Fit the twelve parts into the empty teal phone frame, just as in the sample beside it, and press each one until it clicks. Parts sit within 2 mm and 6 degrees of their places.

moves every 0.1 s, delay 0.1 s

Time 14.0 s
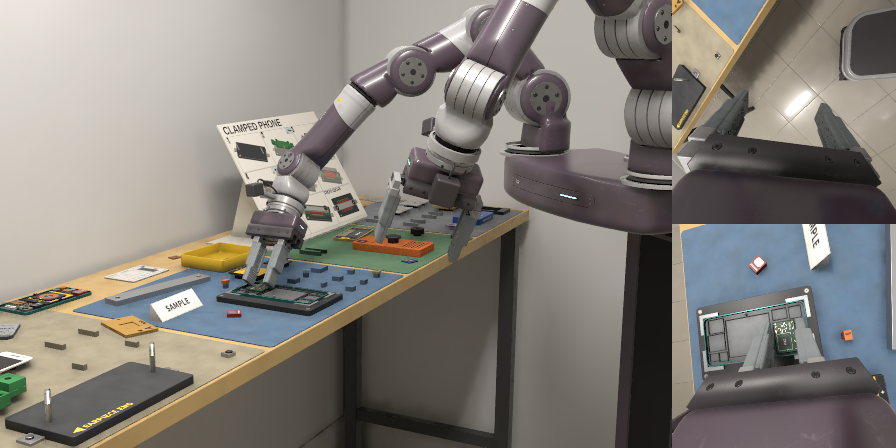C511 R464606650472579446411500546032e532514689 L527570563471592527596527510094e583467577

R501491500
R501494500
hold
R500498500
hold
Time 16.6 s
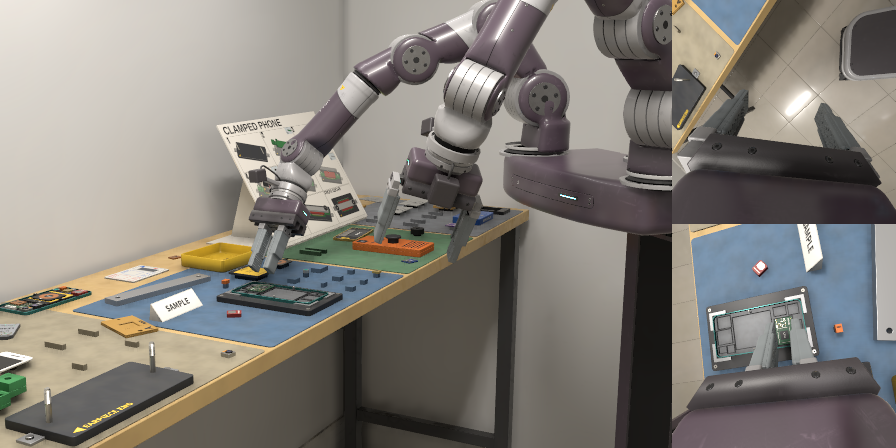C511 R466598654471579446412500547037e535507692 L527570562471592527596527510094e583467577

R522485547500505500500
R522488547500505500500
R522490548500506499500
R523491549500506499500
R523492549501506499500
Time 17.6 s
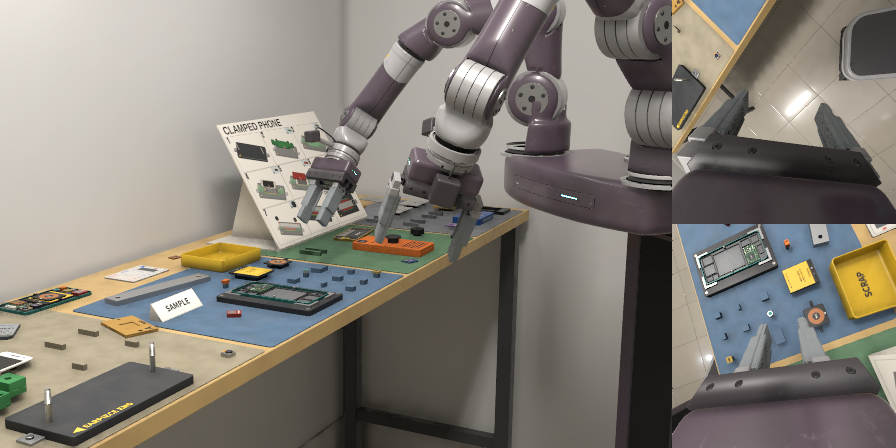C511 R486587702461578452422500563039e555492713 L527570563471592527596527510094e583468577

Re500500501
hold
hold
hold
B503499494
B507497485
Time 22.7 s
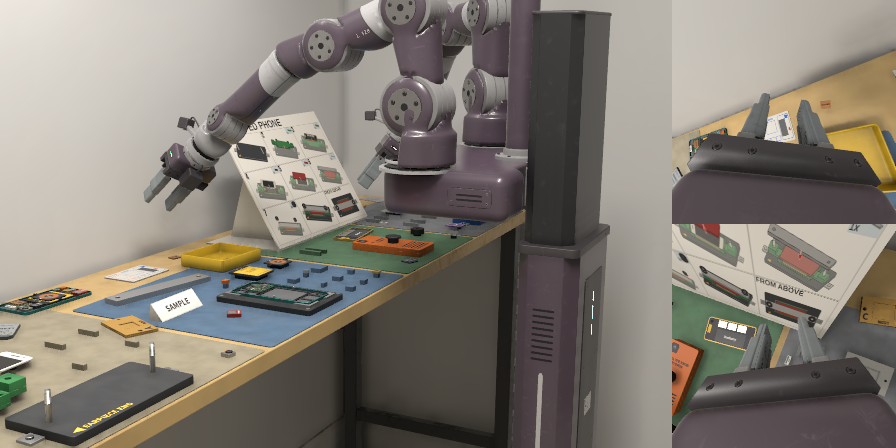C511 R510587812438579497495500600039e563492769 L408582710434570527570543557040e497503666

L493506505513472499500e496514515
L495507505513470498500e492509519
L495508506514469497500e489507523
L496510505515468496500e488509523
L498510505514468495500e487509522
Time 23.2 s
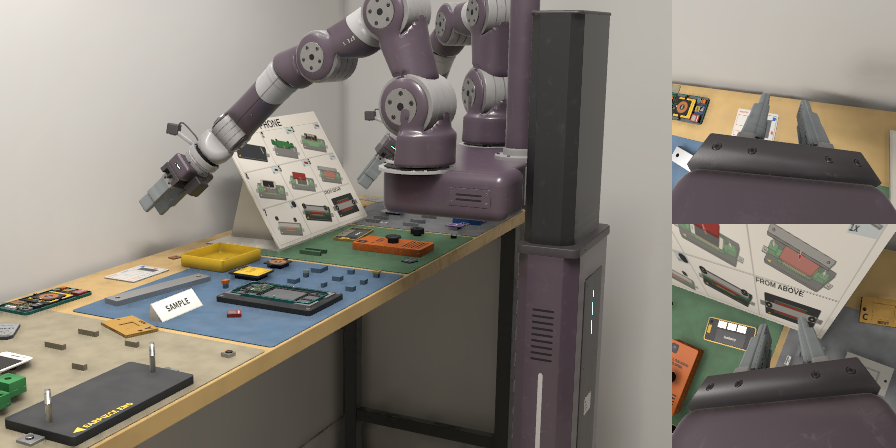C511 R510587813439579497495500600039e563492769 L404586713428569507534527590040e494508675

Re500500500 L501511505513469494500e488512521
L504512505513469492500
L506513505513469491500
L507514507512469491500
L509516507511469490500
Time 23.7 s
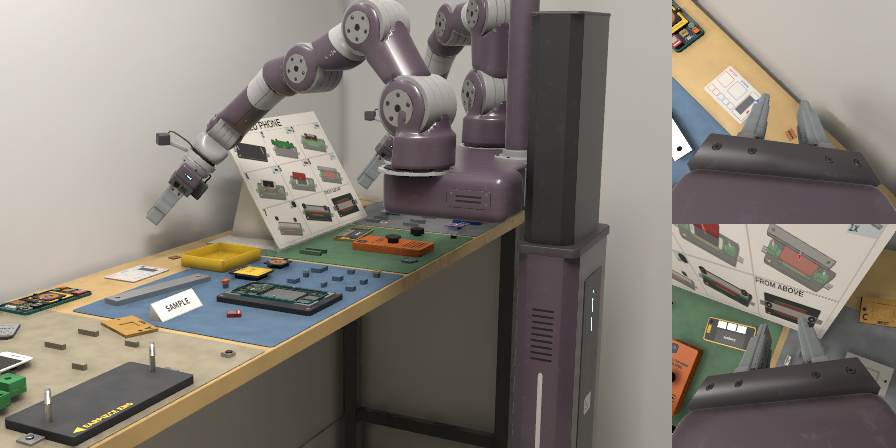C511 R510587813438579497495500600039e563492769 L405592716438577485480503598040e487513685

L511518507510470488500
Re500499501 L512520508509471487500e480522517
Re499498501 L512521506507475488500e481522514
Re499498502 L510520504505481490500e485521510
Re499498502 L507514502503489494500e491515505
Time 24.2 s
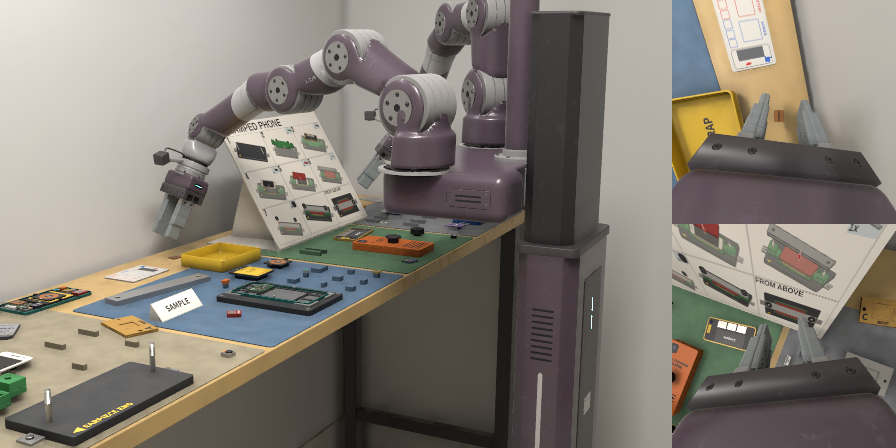C511 R510587813439579497495500600039e563492769 L410602720467590472432498573040e478524694

hold
hold
L500499498501500500500
hold
hold
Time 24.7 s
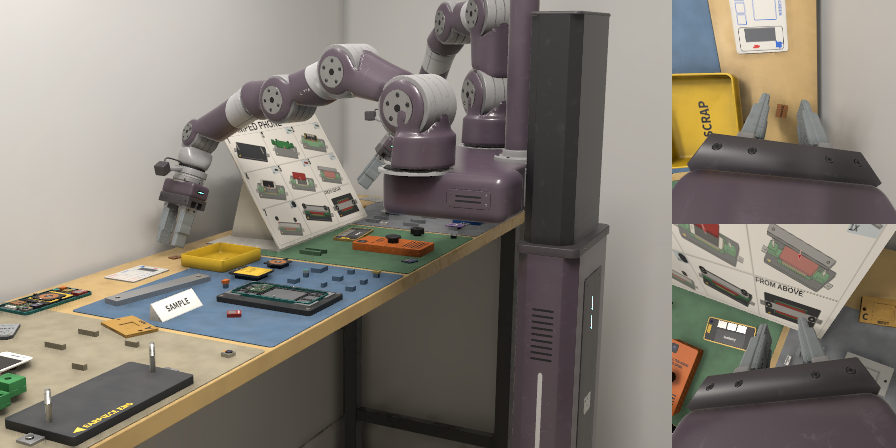C511 R510587813438579497495500600039e563491769 L412606721475593472425500566040e475527695

R500493499
R500486499
R500476498
R500469498
R500470498
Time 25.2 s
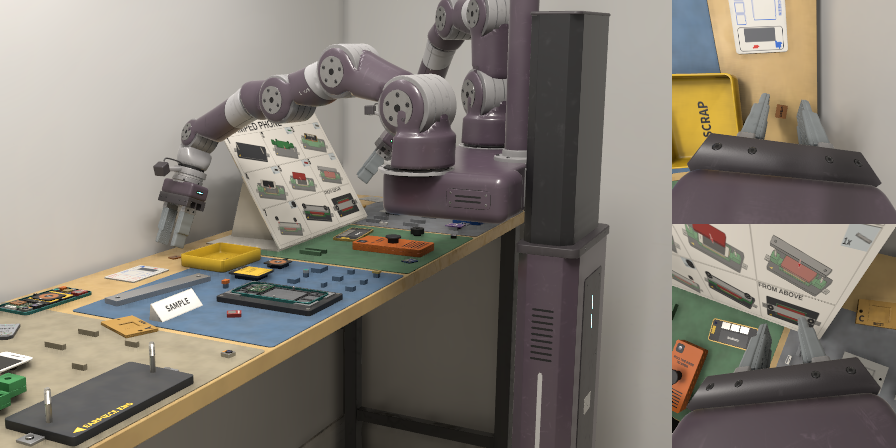C511 R510582813438579497495500600039e563488768 L412606721475593472425500566040e475527695

R500476498
R500485499
hold
hold
hold
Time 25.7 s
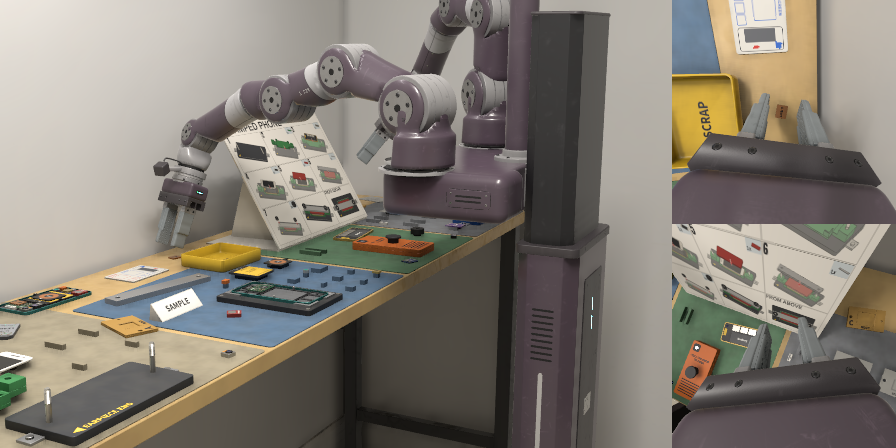C511 R510572812439579497495500600039e564482764 L412606721475593472425500566040e475527695

L501499499
R500499498
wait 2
L501504500
L502509500500501500500
L502511500
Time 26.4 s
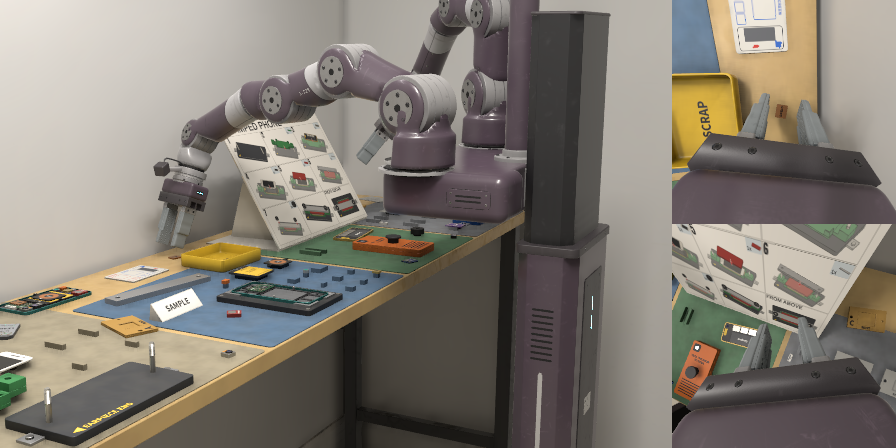C511 R510572812439579497495500600039e564482764 L412607721475593472425500566040e475528695

L501510501500501500488
L501509500
L501506499
hold
hold
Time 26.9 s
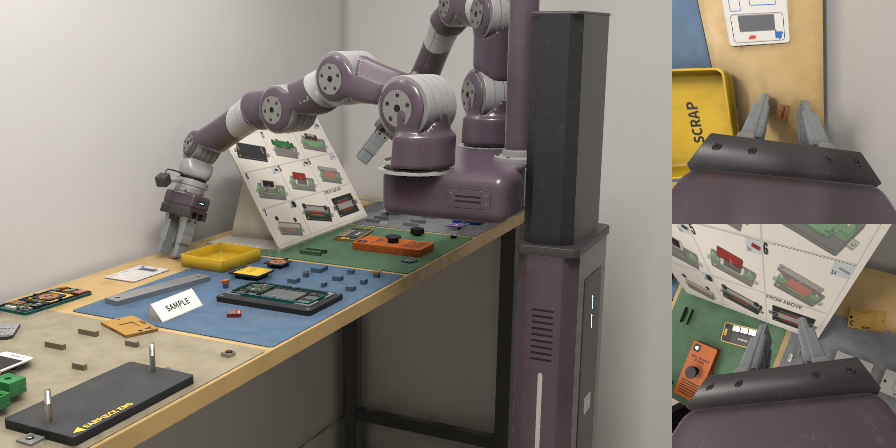C511 R510572812439579497495500600039e564482764 L412612722475593472426500567040e475532696

hold
hold
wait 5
L501498498
hold
hold
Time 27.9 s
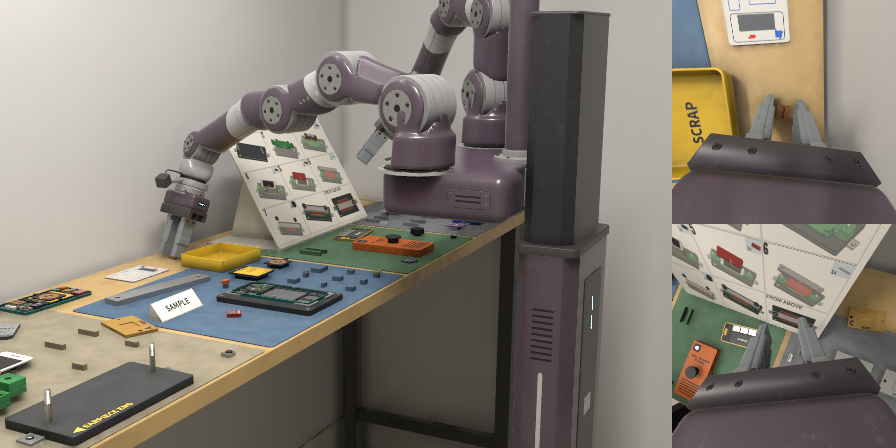C511 R510572812439579497495500600039e564482764 L413612722475593472426500567028e475532696

hold
L501499499500500500486
L501498499
hold
hold
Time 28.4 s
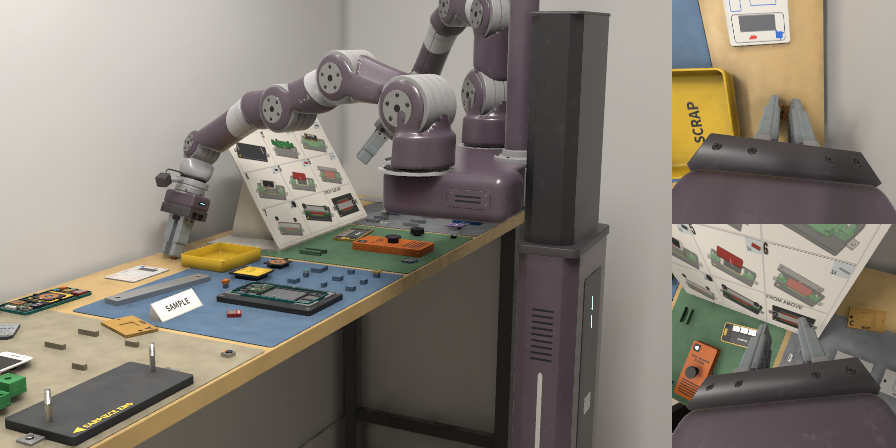C511 R510572812439579497495500600039e564482764 L413612722475593472426500567017e476532696

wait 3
L501487498
L501474498
R501498498 L501462499
L501460499
L501472498
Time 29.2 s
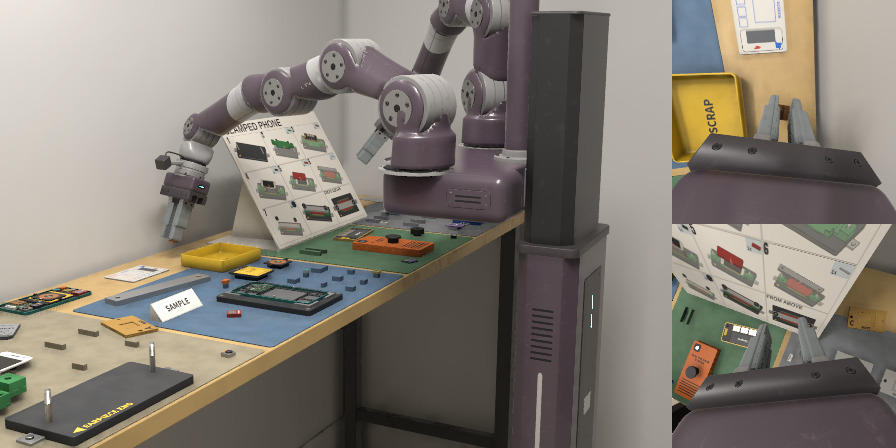C511 R510572812438579497495500600039e564482764 L413601722475593473426500567017e476524695

hold
L500498498
hold
hold
L501499499
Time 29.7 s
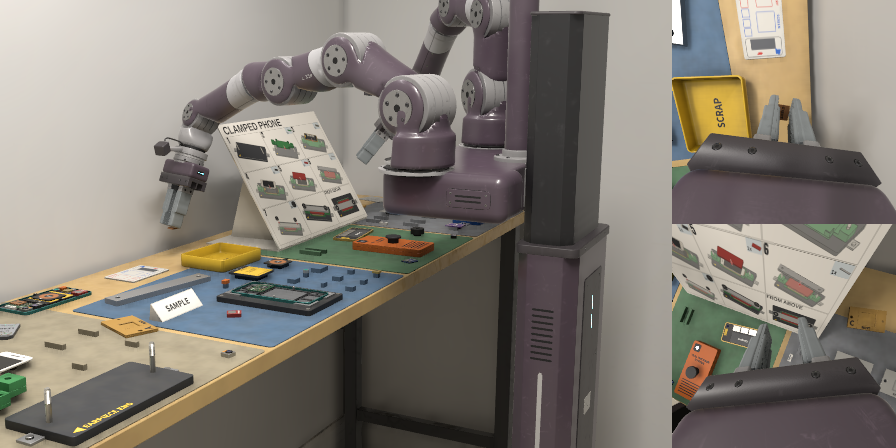C511 R510572812439579497495500600039e564482764 L413596721475593472426500567017e477519695

B499502500
B495508500
B490518500
B484528500
B479537500
B474544500
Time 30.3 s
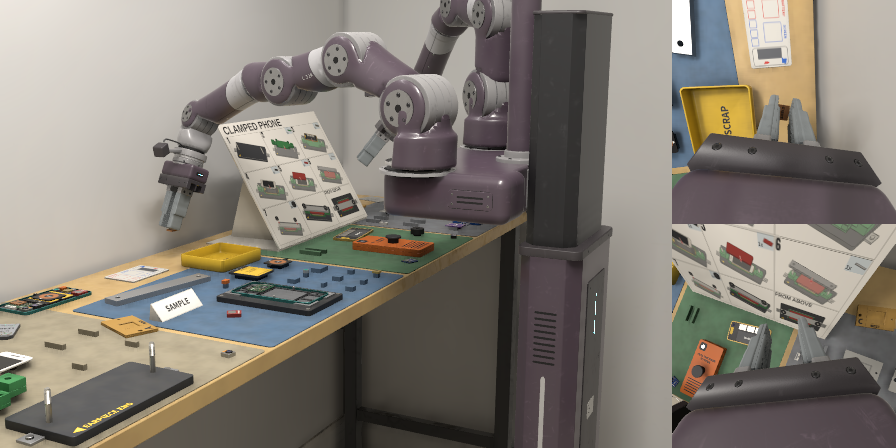C511 R510572805439579497495500600039e565482756 L413596715475593472426500567017e477519687

B470550499
B468555499
B466559500
B465560500
B465560500
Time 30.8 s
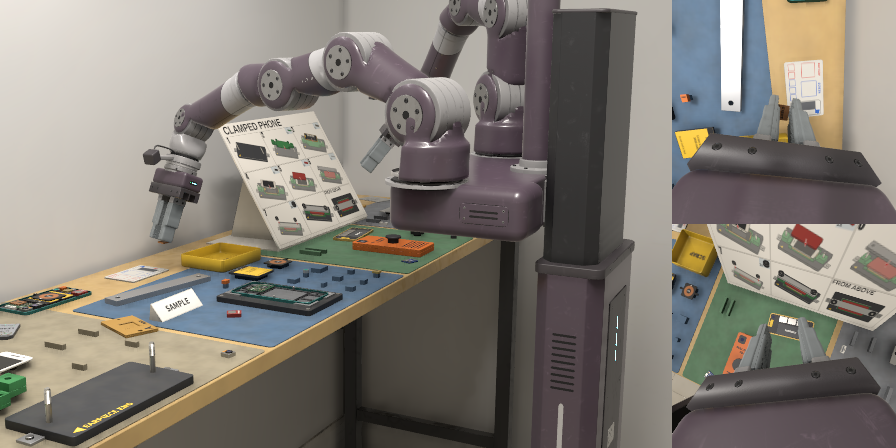C511 R512572774438579497495500600039e566482726 L415596684475593472426500567017e478519657

B466559500
B468555500
B470551500
B474544500
B478537500
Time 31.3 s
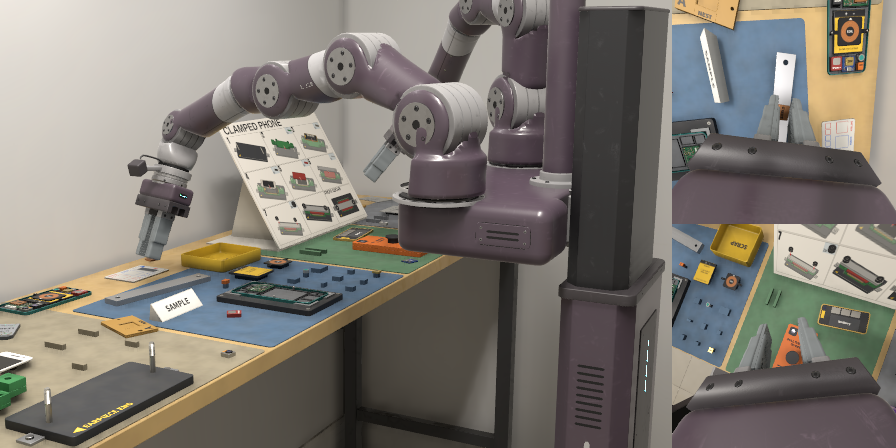C511 R514572740439579497495500600039e568482692 L416596649475593473426500567017e480519623

B484529499
B489520499
B494510500
hold
hold
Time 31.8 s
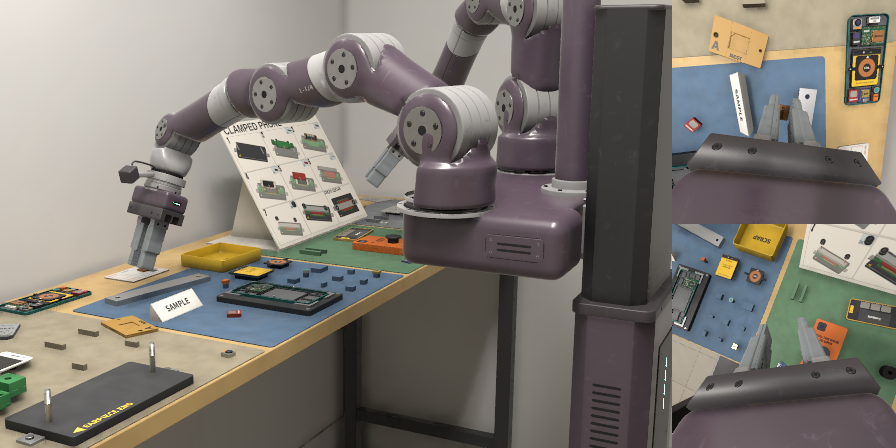C511 R514572724439579497495500600039e569482676 L417596633475593473426500567017e481519607

hold
hold
hold
hold
hold
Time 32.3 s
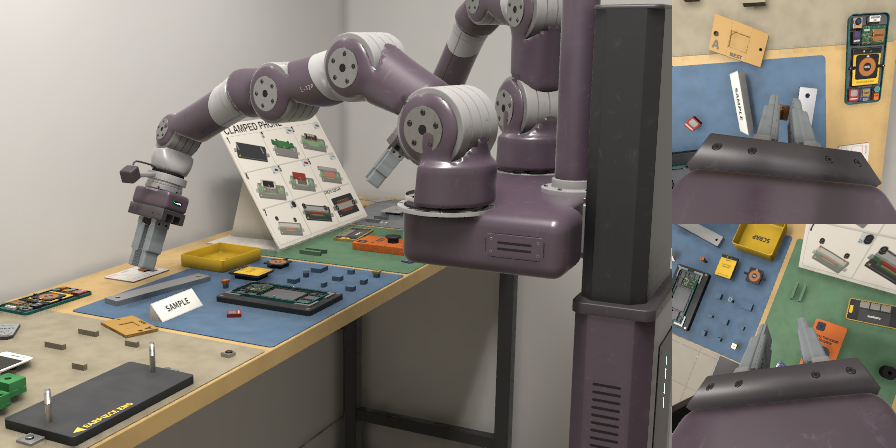C511 R515572724438579497495500600039e569482676 L417596634475593472426500567017e481519607

hold
L498495501499505503500
L494490502497511507500
L483489506495519513500
L473491509493526516500
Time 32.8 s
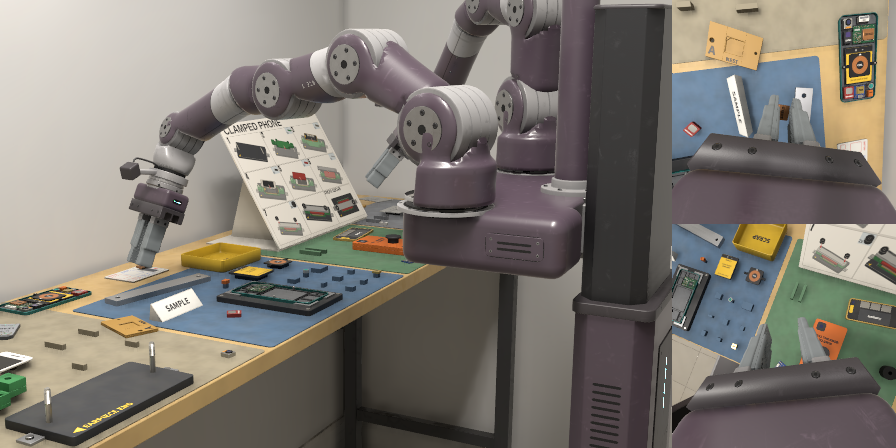C511 R515572725439579497495500600039e569482676 L416594635469591473431498573017e482517607

L471494514492530516500
L475495518492531515500
L481496521493531513500
L487496524493531511500
L494498527492533509500
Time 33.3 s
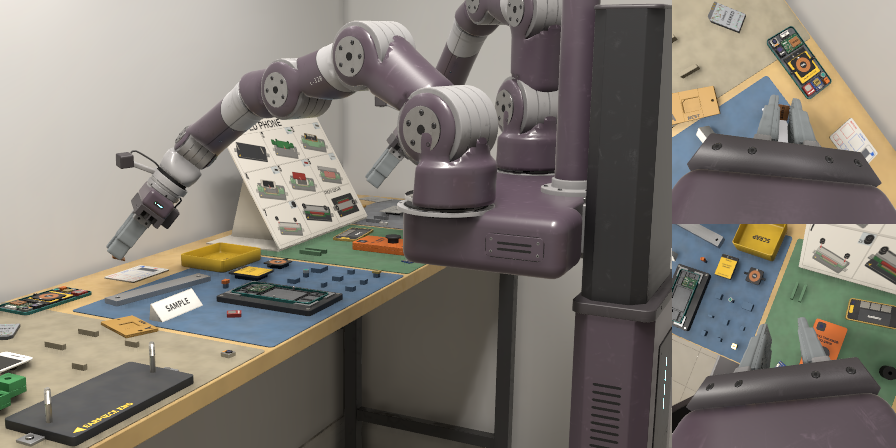C511 R515572725439579497495500600039e569482676 L403592642437576486476498597017e485518607

L499498530492534508500
L506499531492534507500
L513500531492535505500
L520500530491535503500
L526501527491535501500
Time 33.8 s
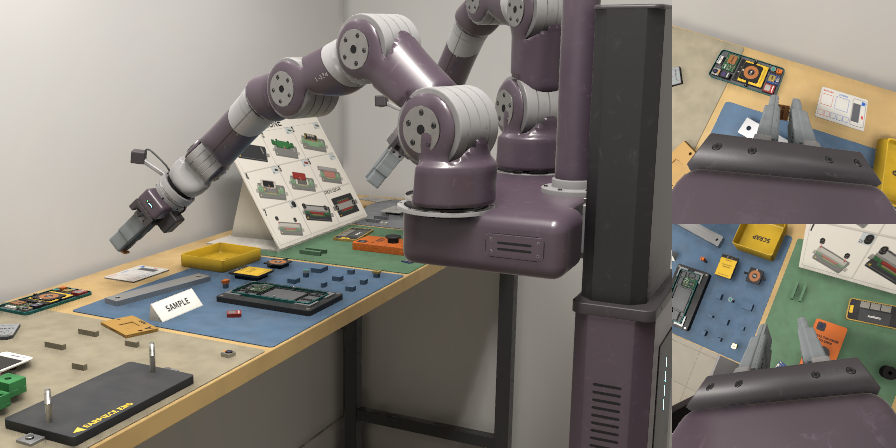C511 R515572724439579497495500600039e569482676 L403592658429568517534512593017e488517606

L530502523492533500500
L534502518492532499500
L540503514491533498500
L546504510490534496500
L550505504490533495500
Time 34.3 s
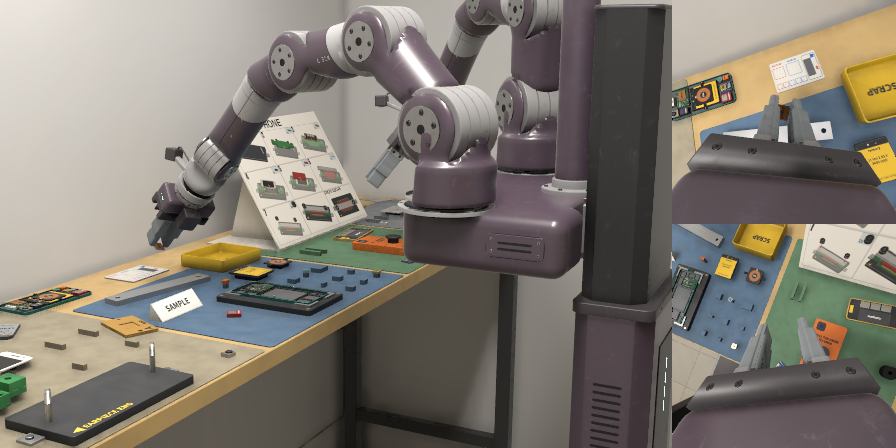C511 R515572724438579497495500600039e569482676 L419593670448573544580524555017e488506607

L553507497490532494500
L557509490489532493500
L560510483488533491500
L558512476488531490500
L554513472489529490500
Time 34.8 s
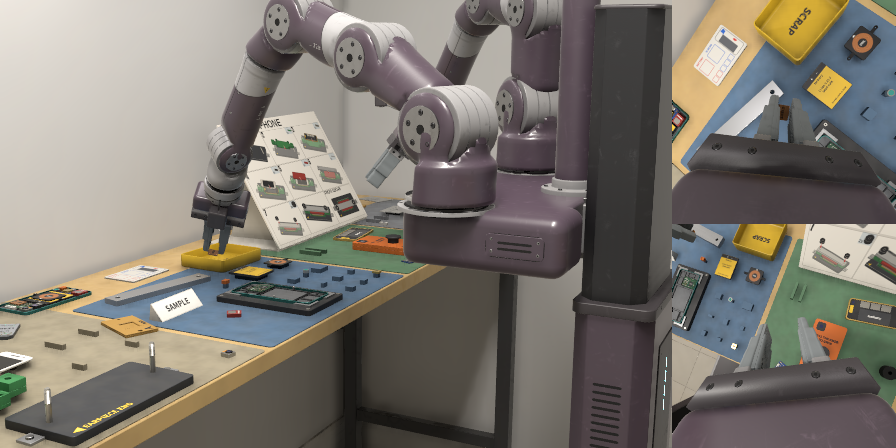C511 R515572724438579497495500600039e569482676 L449597668489587548598518491017e487491609

L544513472490524491500
L533513475492519493500
L522513481494514494500
L515512486496509496500
L508507492498505498500
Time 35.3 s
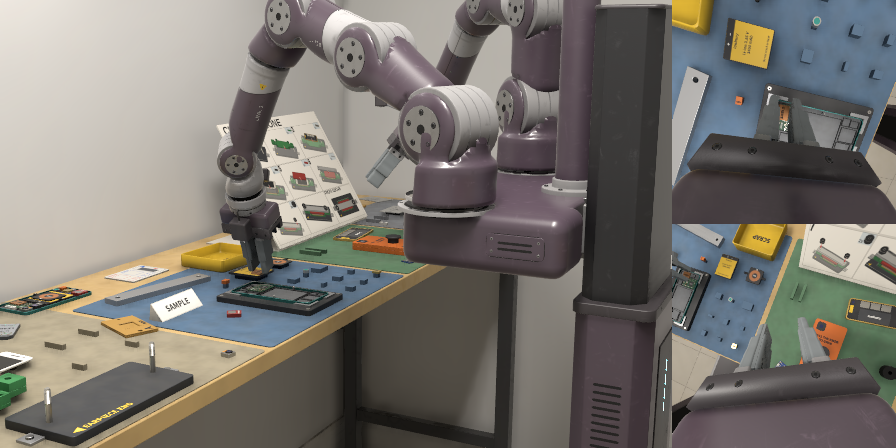C511 R515572724438579497495500600039e569482676 L466603658513592536591503458017e486492609

hold
hold
hold
L501501497500499499500
L501504496
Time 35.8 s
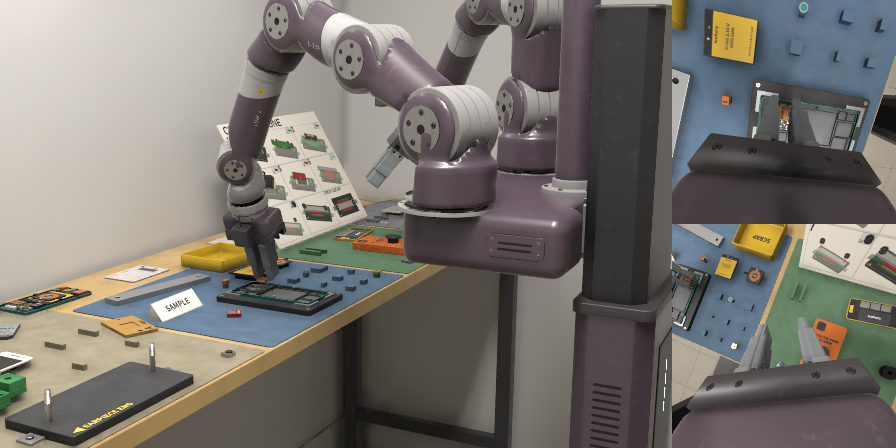C511 R515572724438579497495500600039e569482676 L468605656517593533589501454017e486493609

L501504497
L500503499
L500503499
L500503499
hold
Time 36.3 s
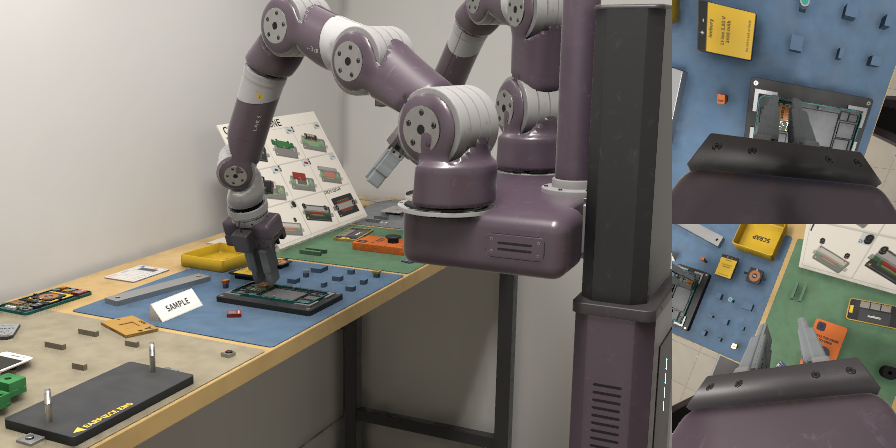C511 R515572725438579497495500600039e569482676 L468607655517593533589500454017e485494609

hold
L501500499500500500503
hold
hold
L500495499
L500491498
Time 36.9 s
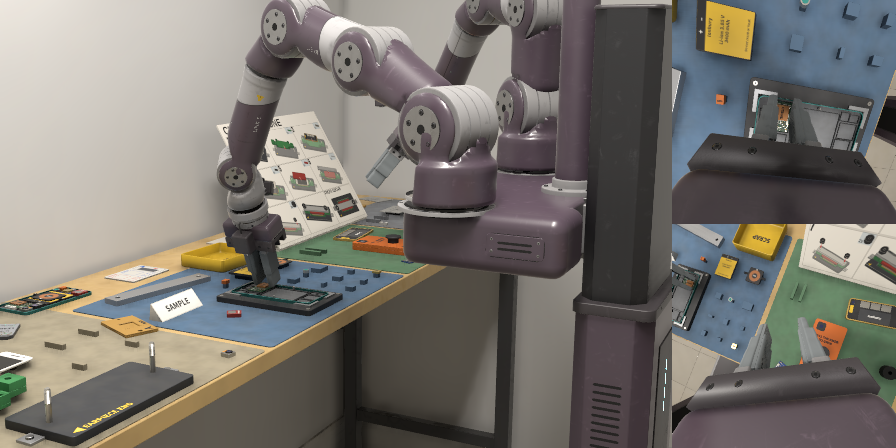C511 R515572725439579497495500600039e569482676 L468608655517593533589500454020e485495609

L501492499
L501496500
L501498500
hold
hold
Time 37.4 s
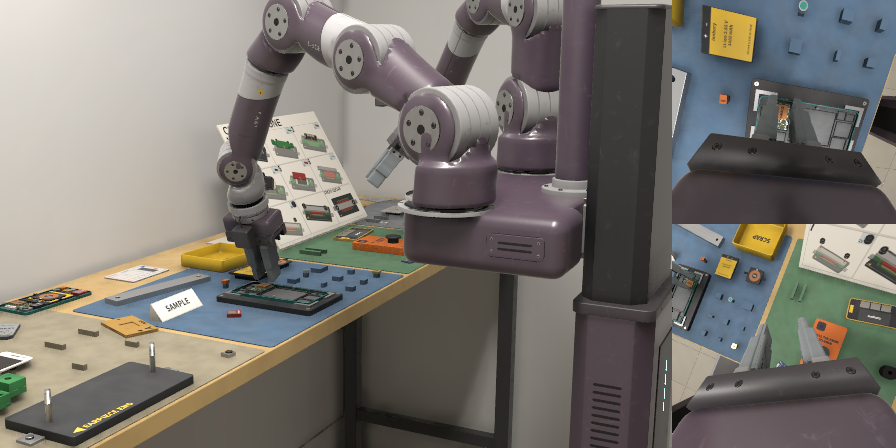C511 R515572725438579497495500600039e569482676 L468605656517593533589500455020e486493609

L501499499500500500480
hold
hold
hold
L500500499
L500503499
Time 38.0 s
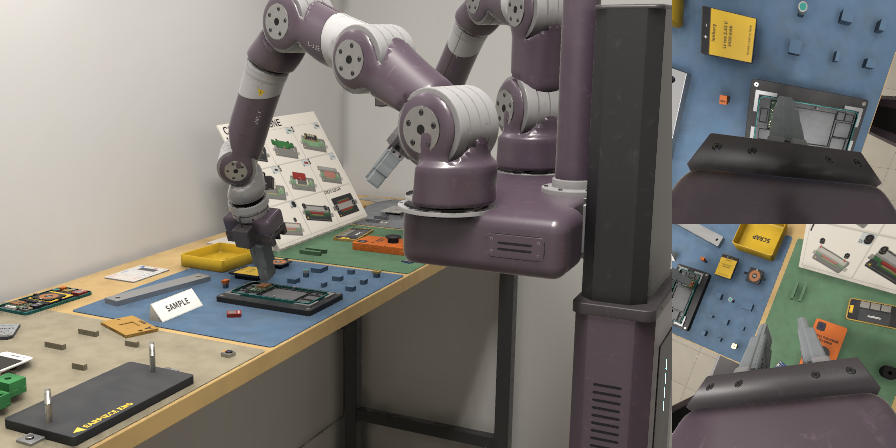C511 R515572724438579497495500600039e569482676 L468605656517593533589500455000e486493609

L500506499
L500508499
L500508499
L501510498
L500512498
